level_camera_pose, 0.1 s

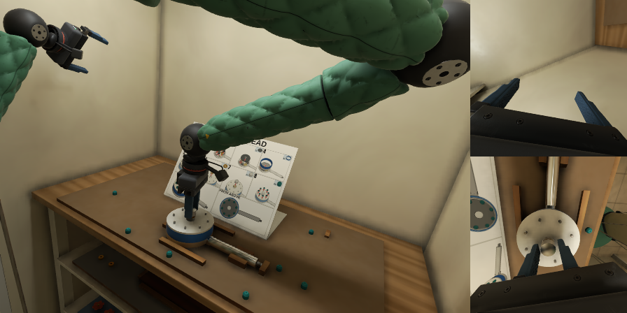R -76 392 646, 0 100 0, -22 0 -98, 36. L -465 13 898, 28 22 93, -58 82 -2, 110. Base. Camera 486, 4 32 95, 99 -12 0
R481598412500600500478500402036 L384503474528522593442582498110 B500500500

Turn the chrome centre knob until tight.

R481598412500600500495500400036
